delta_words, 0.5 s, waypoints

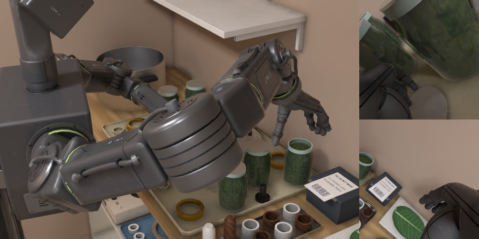R 210 486 805, 0 100 0, 87 0 50, 81, tips 13 -10 103, 18 89 104, 3 90 105, -11 90 102, -24 88 86. L 88 819 1105, -1 100 0, -100 -1 2, 47, tips 10 1 102, 12 -80 103, 5 -36 62, -8 -34 55, -18 -33 50. Base. Camera 832, -2 49 87, 100 3 0

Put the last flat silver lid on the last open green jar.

R right 1 away 1 L down 4 tipaway 0 close 9t503493493i500509491m500500500r500500500l500500500 B500500500
